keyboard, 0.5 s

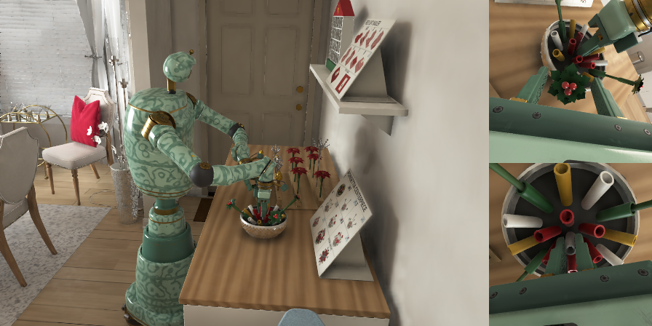R 99 786 1500, 0 100 0, -14 0 -99, 15. L 66 735 1630, 34 55 -76, -70 -40 -60, 68. Base. Camera 1691, 1 35 94, 100 -2 0

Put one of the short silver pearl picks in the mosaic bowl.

R> x15 L> a4 r20 w18
